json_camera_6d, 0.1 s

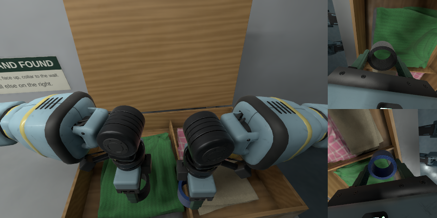R 74 208 396, 0 76 65, 1 65 -76, 71. L -74 198 407, 0 76 64, 0 -64 76, 71. Base. Head 0 40. Camera 605, 0 -77 -64
{"right": {"position": [0.074, 0.208, 0.396], "rotation": [1.000, -0.009, 0.008, 0.012, 0.648, -0.762], "gripper": 0.071}, "left": {"position": [-0.074, 0.198, 0.407], "rotation": [-1.000, -0.001, -0.003, -0.001, -0.645, 0.764], "gripper": 0.071}, "base": [0.000, 0.000, 0.000], "head": [0.000, 0.698]}

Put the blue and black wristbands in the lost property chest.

{"right": {"position": [0.074, 0.208, 0.397], "rotation": [1.000, -0.009, 0.008, 0.012, 0.647, -0.762], "gripper": 0.068}, "left": {"position": [-0.074, 0.198, 0.407], "rotation": [-1.000, -0.001, -0.002, -0.001, -0.644, 0.765], "gripper": 0.069}, "base": [0.008, -0.026, -0.010], "head": [0.001, 0.701]}
